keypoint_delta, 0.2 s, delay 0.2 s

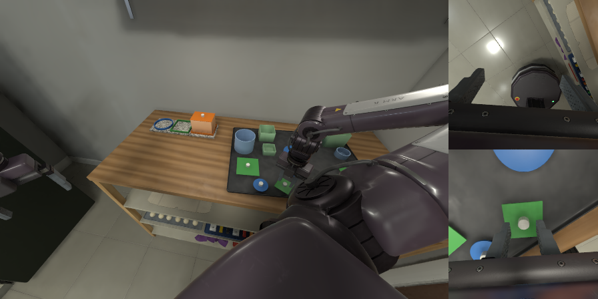R 250 510 343, 0 100 0, 75 0 -66, 36. L -492 369 192, 0 100 0, 74 0 67, 110. Base. Head -42 44. Camera 554, 0 70 72, 100 0 0

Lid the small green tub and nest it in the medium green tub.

R500516500500500500500500500 B500500500 E501500
